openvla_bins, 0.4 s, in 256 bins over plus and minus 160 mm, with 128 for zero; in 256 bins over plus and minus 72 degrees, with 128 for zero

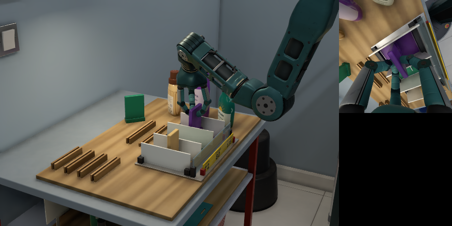R 72 -5 1449, 6 89 45, 2 45 -89, 4, tips 0 -6 149, 17 10 152, -5 3 151. Base. Camera 1519, 0 -92 -38

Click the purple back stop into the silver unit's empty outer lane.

128 132 130 128 128 128 53 128 128 128 128 128 128 128 128 128 128 128 128
